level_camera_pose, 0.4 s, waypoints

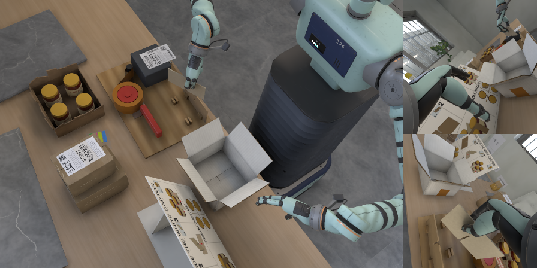R 64 1099 778, 0 100 0, -38 0 -92, 0, tips 12 33 104, 15 43 106, 3 43 104. L 286 1045 344, -40 91 15, 85 42 -32, 81, tips 13 10 103, 18 -89 104, 3 -89 105. Base. Camera 1282, 7 88 48, 100 -8 0
R516775445500600500462500408000t500500500i500500500m500500500 L572761336460591515585542468081t500500500i500500500m500500500 B500500500

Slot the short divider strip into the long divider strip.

R520775450501600500510500400000t503519491i501486493m501495497
